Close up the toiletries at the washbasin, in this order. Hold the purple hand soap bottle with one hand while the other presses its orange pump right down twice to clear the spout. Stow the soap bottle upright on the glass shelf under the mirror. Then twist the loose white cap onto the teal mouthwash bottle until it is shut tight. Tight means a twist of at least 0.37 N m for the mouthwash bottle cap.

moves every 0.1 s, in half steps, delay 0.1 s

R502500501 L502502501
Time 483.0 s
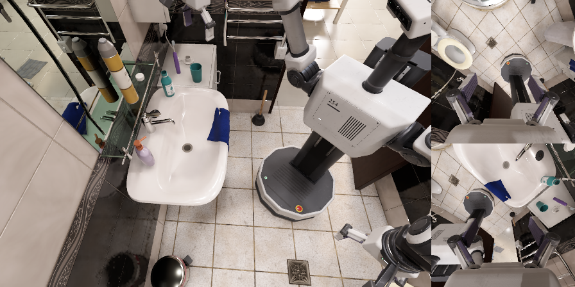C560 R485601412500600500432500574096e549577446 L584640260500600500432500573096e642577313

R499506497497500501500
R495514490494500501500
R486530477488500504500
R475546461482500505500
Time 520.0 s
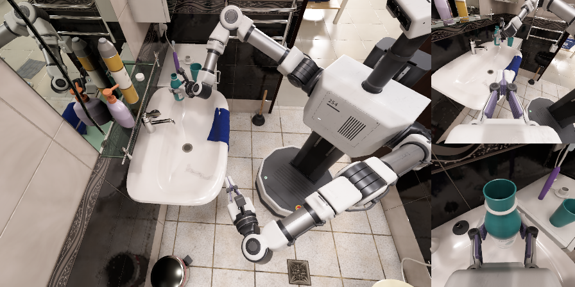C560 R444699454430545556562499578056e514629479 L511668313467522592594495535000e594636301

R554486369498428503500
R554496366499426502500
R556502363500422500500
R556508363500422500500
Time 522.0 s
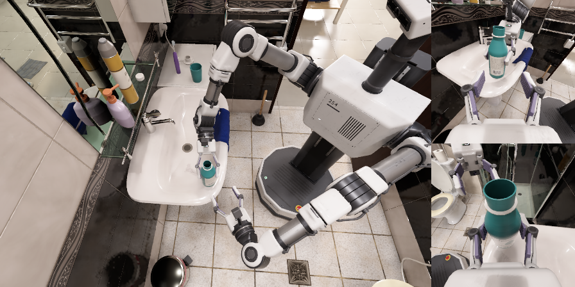C560 R493692326513542410401499485056e519606408 L507690307456524587589497546083e594648298

R529490462502468501500 L498554496496488502500
R515496484 L501526498
R506498494500494500500
L502500501498498499500
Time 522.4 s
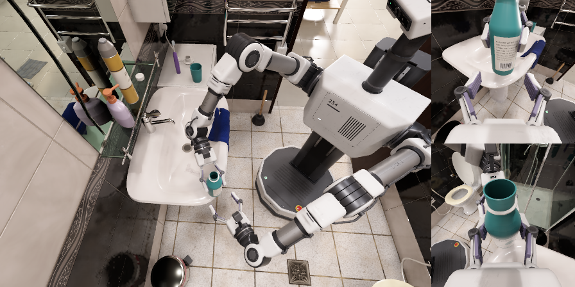C560 R499690317534544417407500462056e521609398 L506702306448525582585500553084e594651297

hold
hold
hold
hold
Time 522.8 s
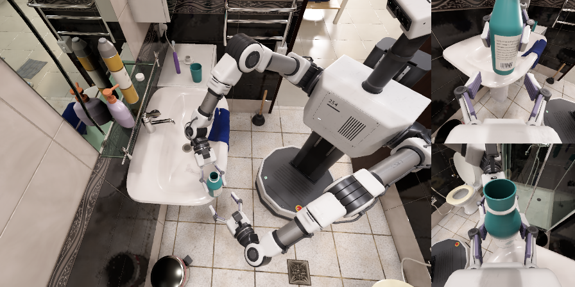C560 R499689317535544417408500462056e521609398 L506702306448526581584500554084e594651297

hold
hold
hold
L496500510
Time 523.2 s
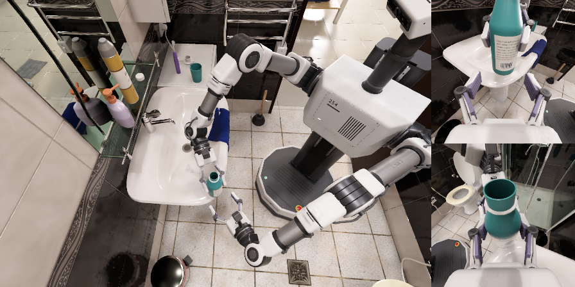C560 R499689317534544417408500462056e521609398 L506702306448526581584500554084e593651297

L492498521
L483498534
L477498544499500502500
L472500551
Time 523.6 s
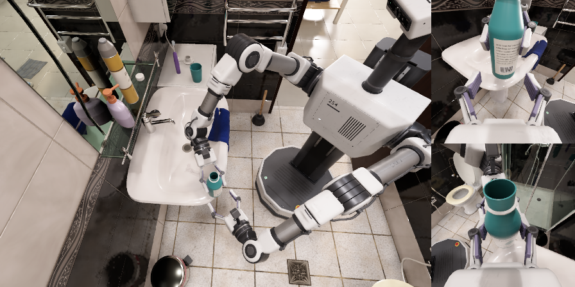C560 R499689317534544417408500462056e521609398 L503702309448526581584500554084e592651299

L472500551
L478500543
L484500530
L493500515
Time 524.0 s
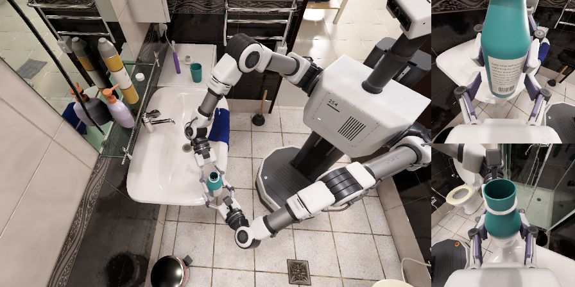C560 R499689317534544417408500462056e521609398 L498702319448526581584500554084e589652305

L500500507
hold
L503500502500500500460
L503500499500500500460
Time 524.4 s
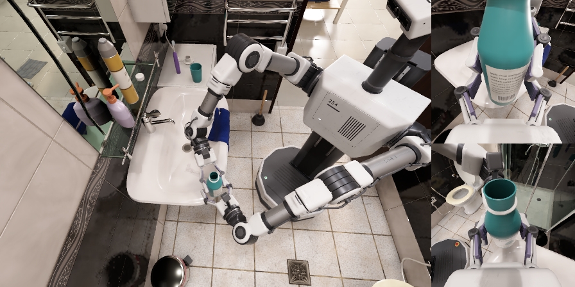C560 R499689317534544417408500462056e521609398 L496701321448526581584500554084e589652306

L503500499500500500460
L503500499500500500460
L503500502500500500490
L503500502500500500490
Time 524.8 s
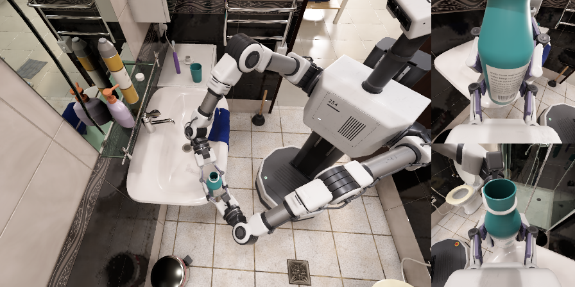C560 R499689317534544417408500462056e521609398 L496701320448526581584500554055e589653306

L503500502500500500490
hold
hold
hold
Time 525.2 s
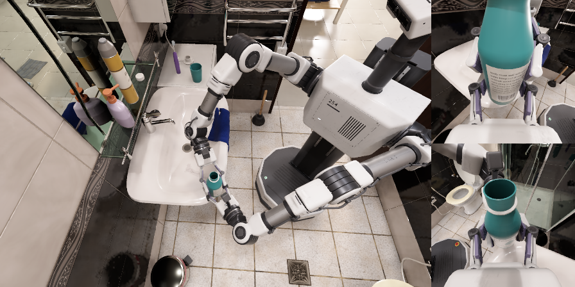C560 R499689317534544417408500462056e521609398 L497701321448526581584500554055e589652306

hold
R503500499500500500526
hold
L502500501
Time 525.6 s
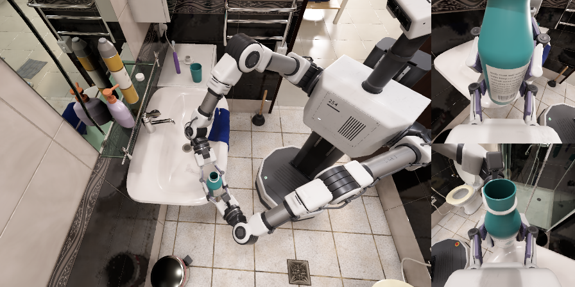C560 R499689317534544417408500462060e521609398 L497702321448526581584500554055e589652306

hold
hold
R501500503
R497498512
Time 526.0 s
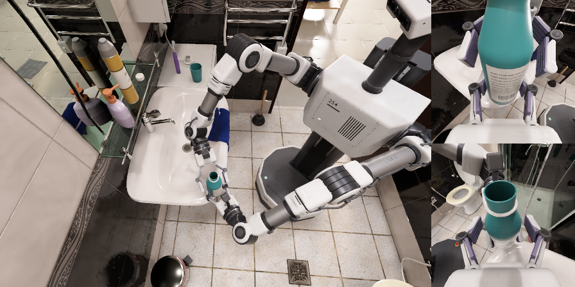C560 R499689317535544417408500462082e522609397 L496702321448526581584500554055e589653306

R491496525
R482492543500502500500
R472488560499506502500
R455480571499514502500
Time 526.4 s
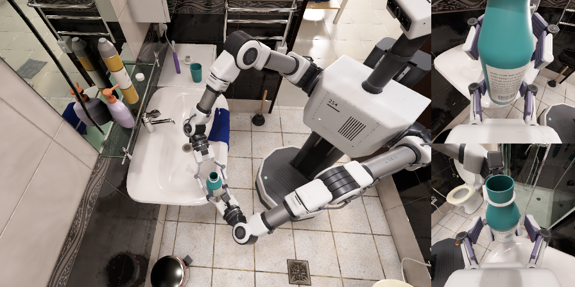C560 R497689321534544417407500462082e520608402 L496702321448526581584500554055e589653306

R440470576500528500500
R428456577501542498500
R419446576499556497500
R413440578498566496500
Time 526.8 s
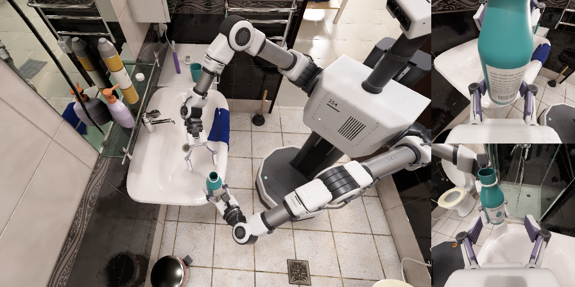C560 R485683335519543412402500479082e516605422 L496702321448526581584500554055e589653306

R412438579499570494500
R413438582501570491497
R415438586504570490500
R419442591511568490494
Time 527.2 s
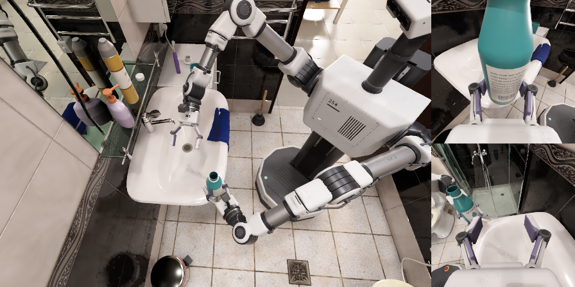C560 R468671351481542411403504523081e519600446 L496702321448526581584500554055e589653306

R425446597516566489500
R428448599522562488496
R436454602526554485500
R438456605529550480496
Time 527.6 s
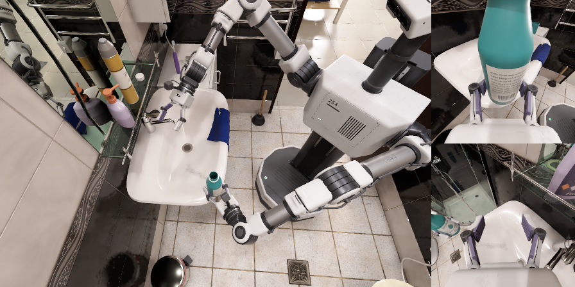C560 R453661369450551430422507562071e526598460 L496702321448526581584500554055e589653306

R442458610530546474500
R440458614533542471496
R443464613532538468500
R441470612529536466497
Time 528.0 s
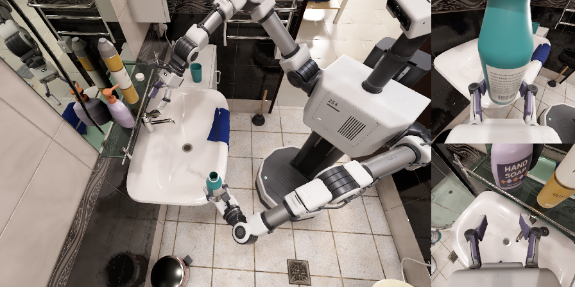C560 R440653390443570458444504583063e529595463 L496702321448526581584500554055e589653306

R437478612525532464500
R436486609520530465496
R436496606516526467500
R442504603511524471500
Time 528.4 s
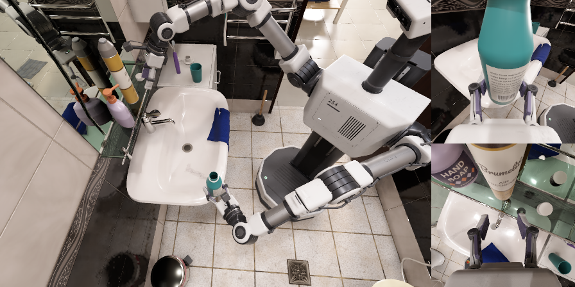C560 R428649412456588481463501593056e524598456 L496702321448526581584500554055e589653306

R455510590509520478500
R469510572508516484500
R484506549506510490500
R494504529
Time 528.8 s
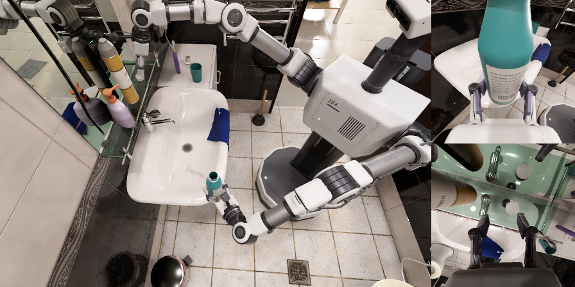C560 R419650429469594490475502597056e512611446 L496702321448526581584500554055e589653306

hold
hold
hold
hold
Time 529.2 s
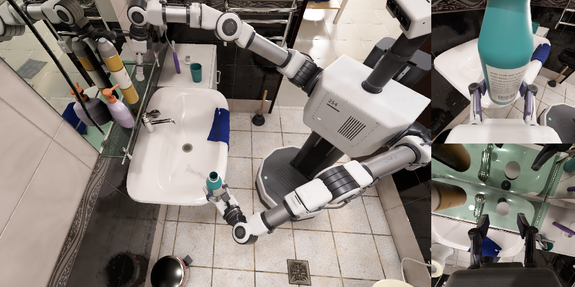C560 R417651434472596493478501597056e509615444 L496702321448526581584500554055e589653306

hold
hold
hold
hold
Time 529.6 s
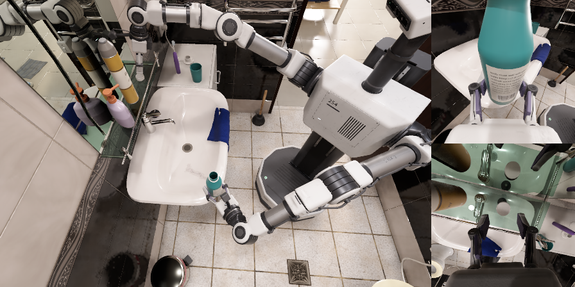C560 R417651434471596493478500597056e509615444 L496702321448526581584500554055e589653306

R503508499
R501518498
R498532499502502501500
R494540498
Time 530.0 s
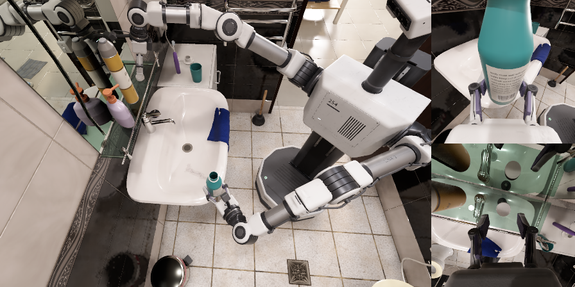C560 R416652434471596493478500598056e509615444 L496702321448526581584500554055e589653306

R491542499
R491540499500500500500
R496532500
R498520499
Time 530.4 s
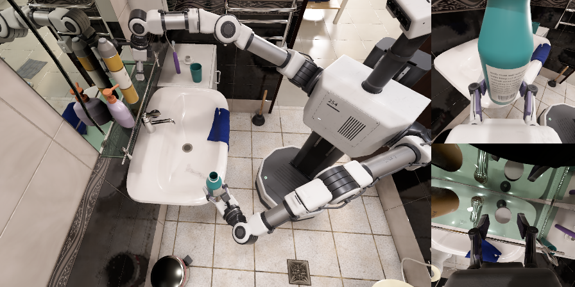C560 R414659434471596494479499598056e508618444 L496702321448526581584500554055e589653306

R501510498
hold
hold
R504500500500500500460
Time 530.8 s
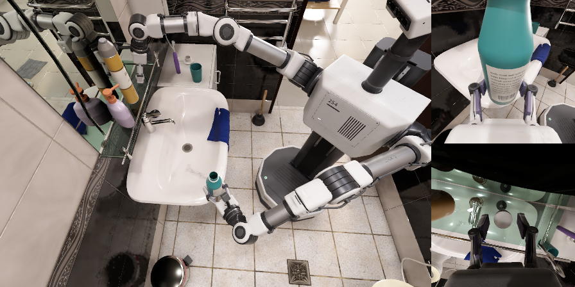C560 R413663433471596494479500598056e507619444 L496702321448526581584500554055e589653306

R504498500500500500460
R504498500500500500460
R504500500500500500465
hold
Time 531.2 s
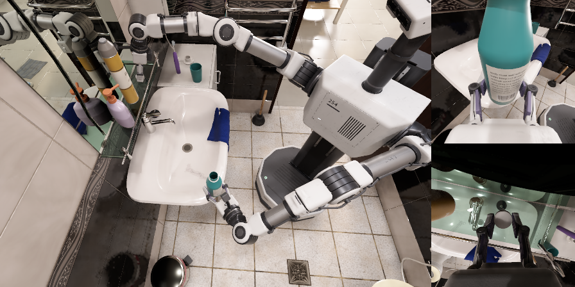C560 R413663433471596494479500598034e507619444 L496702321448526581584500554055e589653306

hold
hold
hold
R507488500
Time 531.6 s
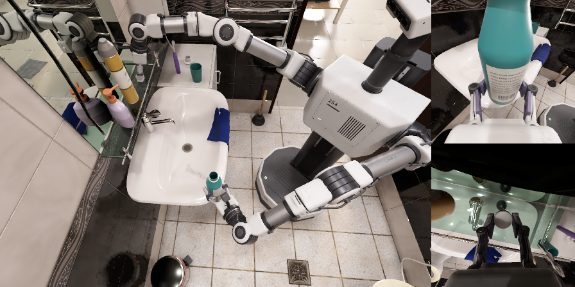C560 R413663433472596494479500598034e507619444 L496702321448526581584500554055e589653306

R509472496500498500500
R517450485497488501500
R527436465493476503500
R541430436490456505500
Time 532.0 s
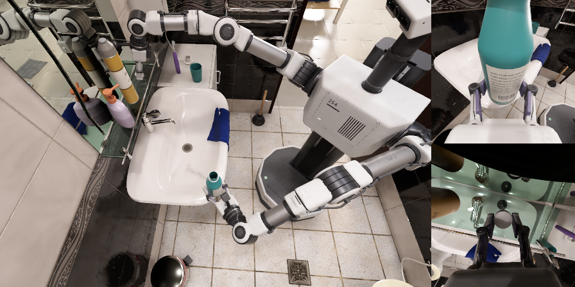C560 R414658432472596493476500597034e508618443 L496702321448526581584500554055e589653306

R552432410487436506500
R565444397488424504500
R574460390487418501500
R582476389489416498500
